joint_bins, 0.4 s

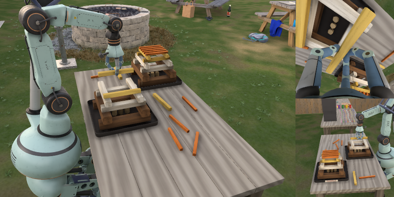R joints 1 -22 114 1 75 -76, 296 -2 231, 0 1 -100, 26 97 1, 15, tips 0 -23 147, 7 10 142, -8 10 142. Torso joints 80. Base. Camera -229 -1049 763, 49 70 -52, 82 -57 2

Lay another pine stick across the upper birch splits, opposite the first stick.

131 132 148 129 103 123 0 128 128 128 128 128 128 128 128 128 128 128 128 128
